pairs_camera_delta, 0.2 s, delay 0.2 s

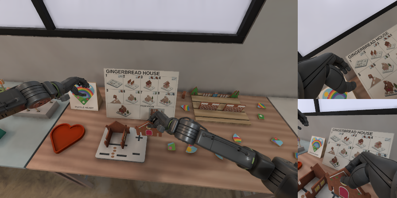R 2 113 580, -64 48 60, -3 -79 61, 3, tips 13 29 104, 18 45 106, 4 44 105, -11 40 102, -24 41 92. L -295 -41 591, 28 36 89, -11 93 -34, 29, tips 13 -18 104, 18 -60 105, 4 -60 105, -11 -60 102, -23 -62 92. Base. Camera 701, 0 -69 -72

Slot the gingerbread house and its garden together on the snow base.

R: position x=-96 y=+4 z=-8 rotation rx=+0.9 ry=-0.8 rz=-0.3 grip=-3 thumb thumb_x=-2 thumb_y=+13 thumb_z=-5 index index_x=-1 index_y=-8 index_z=-3 middle middle_x=+0 middle_y=+0 middle_z=+0 ring ring_x=+1 ring_y=-4 ring_z=-2 little little_x=+0 little_y=+0 little_z=+0 | L: position x=+0 y=+0 z=+0 grip=+1 thumb thumb_x=+0 thumb_y=+0 thumb_z=+0 index index_x=+0 index_y=-1 index_z=+0 middle middle_x=+0 middle_y=+0 middle_z=+0 ring ring_x=+0 ring_y=+0 ring_z=+0 little little_x=+0 little_y=+0 little_z=+0 | base forward=+0 left=+0 turn_left=+0.0
